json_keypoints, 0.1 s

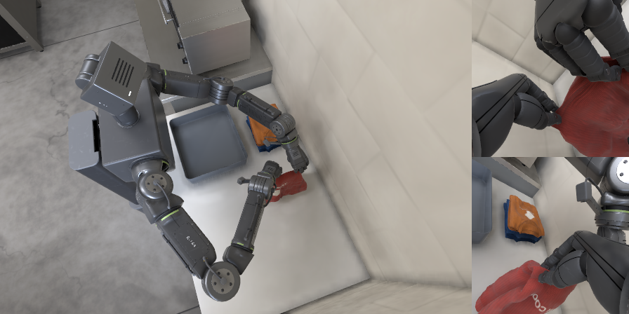R 447 -180 244, 11 3 -99, 62 78 9, 2, tips 12 28 106, 18 43 106, 4 43 106, -11 41 103, -24 40 92. L 554 -195 242, 19 -18 -97, -8 98 -19, 0, tips 12 -31 106, 17 -42 106, 2 -40 106, -11 -38 102, -23 -40 91. Base. Camera 278 -487 1208, 6 39 -92, 96 -27 -5
{"right": {"points": [434.2, -183.6, 363.8, 440.0, -189.2, 243.5, 453.8, -171.6, 245.5], "thumb": [12.1, 27.8, 105.8], "index": [17.8, 42.6, 105.6], "middle": [3.6, 43.2, 106.1], "ring": [-11.0, 40.8, 103.3], "little": [-23.5, 40.3, 91.8]}, "left": {"points": [531.3, -174.2, 358.2, 553.6, -185.6, 240.4, 555.2, -205.2, 244.3], "thumb": [12.2, -30.6, 105.5], "index": [17.0, -42.4, 105.5], "middle": [2.0, -40.2, 105.9], "ring": [-10.9, -38.1, 102.1], "little": [-23.2, -39.7, 91.3]}, "base": [0.0, 0.0, 0.000]}

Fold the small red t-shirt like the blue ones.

{"right": {"points": [433.0, -186.6, 362.7, 439.6, -191.7, 242.5, 452.0, -176.1, 244.2], "thumb": [15.4, 56.4, 94.1], "index": [16.0, 26.6, 98.7], "middle": [4.0, 36.1, 102.3], "ring": [-10.9, 38.6, 102.2], "little": [-23.5, 40.4, 91.8]}, "left": {"points": [530.0, -176.3, 357.2, 552.3, -188.0, 239.5, 553.8, -207.5, 243.4], "thumb": [15.8, -57.2, 93.8], "index": [16.4, -28.0, 99.3], "middle": [3.9, -32.6, 101.6], "little": [-23.1, -40.1, 91.3]}}
